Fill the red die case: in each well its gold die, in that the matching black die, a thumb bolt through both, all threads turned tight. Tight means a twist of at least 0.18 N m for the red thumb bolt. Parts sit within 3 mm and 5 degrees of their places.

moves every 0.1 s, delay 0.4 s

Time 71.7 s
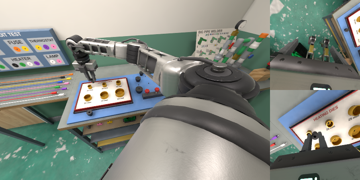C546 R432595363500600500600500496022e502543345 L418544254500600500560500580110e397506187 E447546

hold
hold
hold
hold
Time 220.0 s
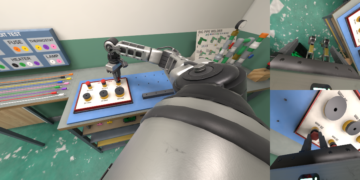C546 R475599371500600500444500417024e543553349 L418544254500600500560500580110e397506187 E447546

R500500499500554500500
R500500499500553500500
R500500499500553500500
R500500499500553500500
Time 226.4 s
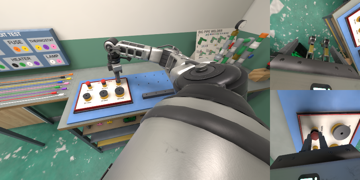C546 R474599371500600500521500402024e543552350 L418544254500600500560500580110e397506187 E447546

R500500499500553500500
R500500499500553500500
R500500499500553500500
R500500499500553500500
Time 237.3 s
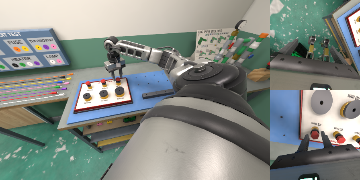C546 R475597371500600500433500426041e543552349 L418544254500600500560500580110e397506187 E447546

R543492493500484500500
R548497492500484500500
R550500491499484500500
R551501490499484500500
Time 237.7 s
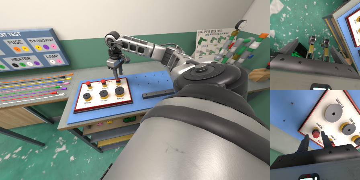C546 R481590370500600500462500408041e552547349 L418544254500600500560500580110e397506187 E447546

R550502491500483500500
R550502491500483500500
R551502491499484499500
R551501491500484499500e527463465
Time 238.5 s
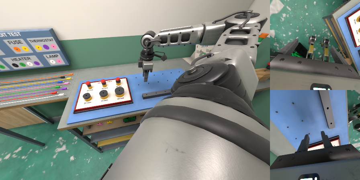C546 R524590361500600500511500401041e587515327 L418544254500600500560500580110e397506187 E447546

R546501492500483500500
R540501493500483499500
R532501494500483499500e509499478
R525501496500484500500
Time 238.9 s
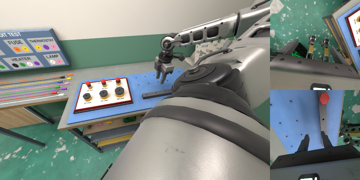C546 R542590355500600500535500406041e590503308 L413543253500600500561500579110e391505186 E447546

R518501497500486500500
R511500498500489499500
R505500499500494499500
hold
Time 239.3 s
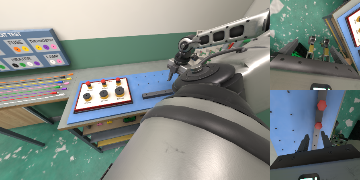C546 R557590352500600500555500416041e593502300 L413543253500600500561500579110e391505186 E447546

hold
hold
hold
R500506500500501500500
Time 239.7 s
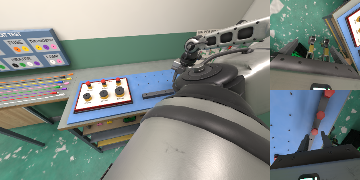C546 R562591351500600500568500426041e595502296 L413543253500600500561500579110e391505186 E447546

R500512500500502500500
R500515501
R500516501500501500500
R500513500
R499509499
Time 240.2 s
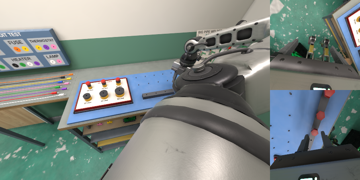C546 R562593351500600500567500425041e594502297 L413543253500600500561500579110e391505186 E447546

R500504500
R500501500
hold
hold
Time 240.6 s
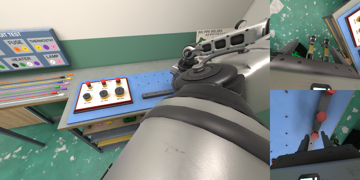C546 R562598351500600500566500425041e594504300 L413543253500600500561500579110e391505186 E447546

R500500500500500500460
hold
hold
hold
R500495500
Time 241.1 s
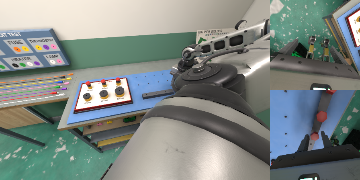C546 R562599351500600500566500425041e594504300 L413543253500600500561500579110e391505186 E447546

R500485500
R494478499500497500500
R482476498500492500500
R466480496499487501500
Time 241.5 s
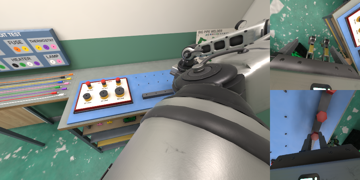C546 R562598351500600500566500425024e594504300 L413543253500600500561500579110e391505186 E447546

R456488495499485501500e496506516
R451494494500484500500e494510524
R449497494500484500500e492513530
R449498494500484500500
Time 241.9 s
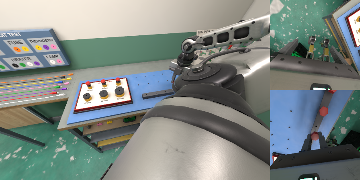C546 R555589351500600500574500433024e593501299 L413543253500600500561500579110e391505186 E447546

R449498494500484500500
R449498494500484501500
R449497494500484501500
R449497493500484500500
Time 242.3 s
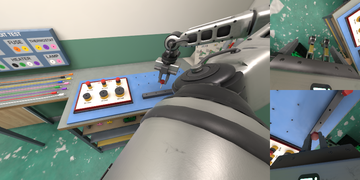C546 R537588350501600500588499453024e594508314 L418544254500600500560500580110e397506187 E447546

R449498494500484500500
R449498494500484501500
R449498494500484501500
R449498494500484500500
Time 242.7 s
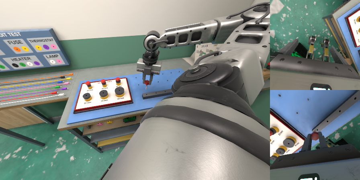C546 R517587348500600500596500473024e587517327 L418544254500600500560500580110e397506187 E447546

R448498494500484500500e442536519
R448497493500484500500e442524514
R449497493500484500500e444511510
R449498493501484501500e448499507
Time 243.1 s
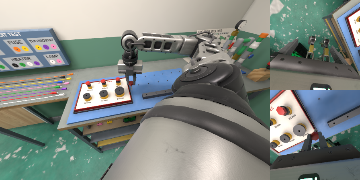C546 R495586345500600500600500497024e570537343 L418544254500600500560500580110e397506187 E447546

R449498493500484501500e451492504
R449497494500484501500e450492500
R449497494500484501500e452489497
R452499494500484501500e454488494
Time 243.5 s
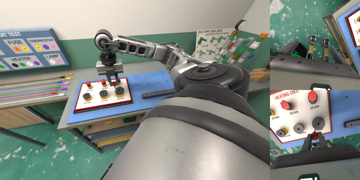C546 R470584342501600500597499525024e539548351 L418544254500600500560500580110e397506187 E447546

R456500495500484501500e458493491
R463502496500484501500e465497490
R471504496500484500500
R480505497500485501500
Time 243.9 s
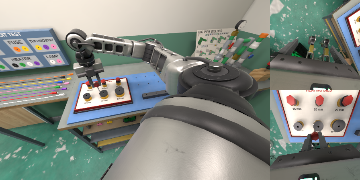C546 R443582339501600500588500547024e513542348 L413543253500600500561500579110e391505186 E447546

R489506499500488501500
R496505500500492500500
hold
hold
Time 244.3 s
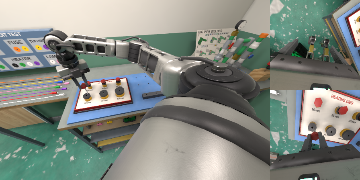C546 R430584337500600500574500567024e500541344 L413543253500600500561500579110e391505186 E447546

R500500500
hold
hold
hold
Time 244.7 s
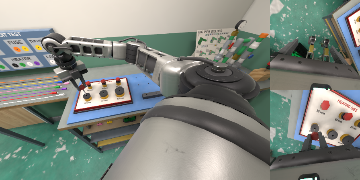C546 R429585337500600500570500572024e499541344 L413543253500600500561500579110e391505186 E447546

R500502499
R501504499
R501505499
R500506500
R500509500
R500511500
R500513500
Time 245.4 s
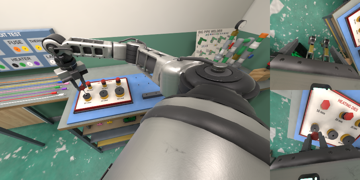C546 R429586337500600500570500572024e499542344 L413543253500600500561500579110e391505186 E447546

R500515500
R500514500
R500511500
R500509500
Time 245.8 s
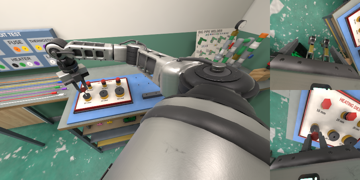C546 R429590337500600500570500572024e500544344 L413543253500600500561500579110e391505186 E447546

R500507500
hold
hold
hold
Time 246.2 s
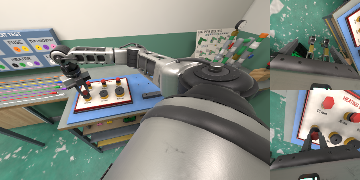C546 R429596337500600500570500572024e500546343 L413543253500600500561500579110e391505186 E447546

hold
R500501500501523500500
R500500500501545500500
R500500500500553500500
R500500500500554500500
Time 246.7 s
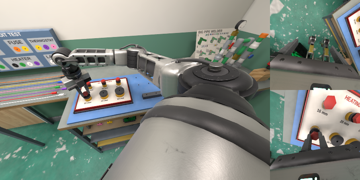C546 R429597337500600500570500572024e500547343 L413543253500600500561500579110e391505186 E447546

R500500500501554500500
R500500501501553500500
R500500501500553500500
R500500501500554500500
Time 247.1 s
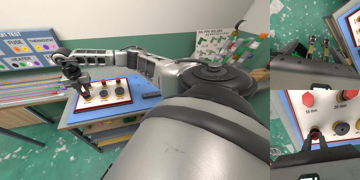C546 R433598338500600499599500517024e505549345 L418544254500600500560500580110e397506187 E447546

R500500501501554500500
R500499500500554500500
R501499500500554500500
R501499500500554500500
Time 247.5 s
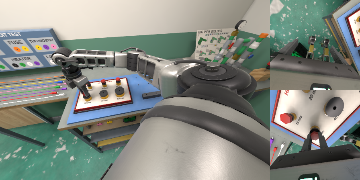C546 R428597337500600500573500432024e500550342 L413543253500600500561500579110e391505186 E447546

R501499500500554499500e498509496
R501499500500554499500
R501499500500554500500
R501499500500553500500
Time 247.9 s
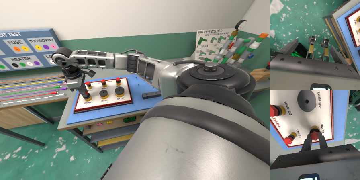C546 R433598338499600500512500401024e505553343 L418544254500600500560500580110e397506187 E447546

R501498500500553499500
R501498500500554500500e498499500
R501498500500554500500
R501498500500554500500e499500500
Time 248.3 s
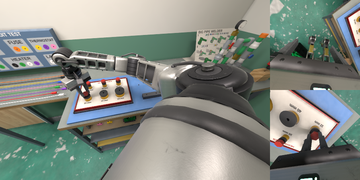C546 R433598338499600500428500430024e504557342 L418544254500600500560500580110e397506187 E447546

R500498500500554500500e500495502
R500498500500554500500
R500498500500554500500
R500498500500550500500
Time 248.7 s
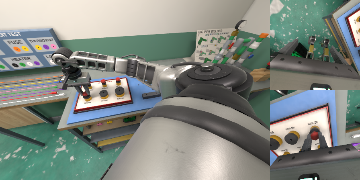C546 R433598338500600500400500494024e504558341 L418544254500600500560500580110e397506187 E447546

R500498500500531500500
R500498500500511500500
hold
hold
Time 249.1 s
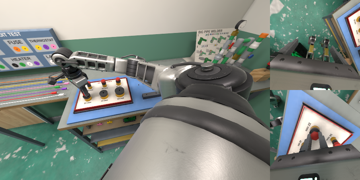C546 R433598338500600500427500568024e504558341 L418544254500600500560500580110e397506187 E447546

R500498500500500500511
hold
hold
hold
R500501499500496500500
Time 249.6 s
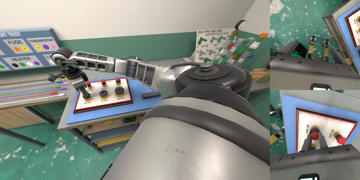C546 R433598338500600500440500580024e503559341 L418544254500600500560500580110e397506187 E447546

R500500499500477500500
R500500500500457500500
R500501500500449500500
R500501500500447500500
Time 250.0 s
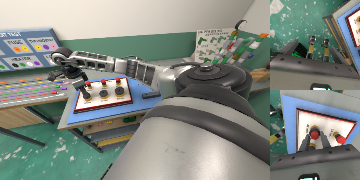C546 R433598338500600500441500580035e503559341 L418544254500600500560500580110e397506187 E447546

R500500500500447500500
R500500500500447500500
R500500500500447500500
R500500500500447500500
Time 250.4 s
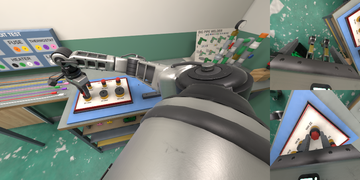C546 R433598338500600500404500530035e504556342 L418544254500600500560500580110e397506187 E447546

R500500500500447500500
R500500500500447500500
R500500500500447500500
R500500500500447500500
